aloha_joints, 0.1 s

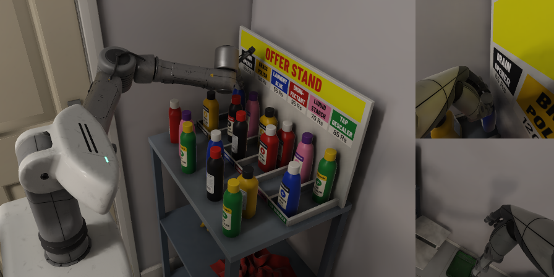R joints 16 127 16 104 120 -74 26, 488 -464 436, 0 0 -100, 100 0 0, 104, tips 9 -10 133, 25 112 135, 7 113 135, -11 113 131. L joints 85 82 -95 84 56 -67 135, 745 650 169, 53 2 -85, 3 -100 0, 23, tips 15 -31 134, 26 -69 136, 6 -70 135, -11 -43 65. Torso joints 653. Base. Camera 68 -439 826, 37 73 -58, 89 -45 0
[1.484, 1.432, -1.650, 1.461, 0.976, -1.174, 2.359, 0.22, 0.015, -0.031, 0.134, 0.026, -0.069, 0.136, 0.006, -0.070, 0.135, -0.011, -0.043, 0.065, 0.275, 2.221, 0.272, 1.808, 2.092, -1.292, 0.451, 1.00, 0.009, -0.010, 0.133, 0.025, 0.112, 0.135, 0.007, 0.113, 0.135, -0.011, 0.113, 0.131, 0.653, 0.000, 0.000, 0.000]

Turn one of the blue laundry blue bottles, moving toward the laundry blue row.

[1.505, 1.438, -1.635, 1.461, 0.991, -1.199, 2.333, 0.07, 0.017, -0.059, 0.124, 0.024, -0.053, 0.130, 0.006, -0.056, 0.130, -0.011, -0.045, 0.062, 0.281, 2.218, 0.269, 1.810, 2.091, -1.295, 0.451, 1.00, 0.009, -0.010, 0.133, 0.025, 0.112, 0.135, 0.007, 0.113, 0.135, -0.011, 0.113, 0.131, 0.653, 0.000, 0.000, 0.000]
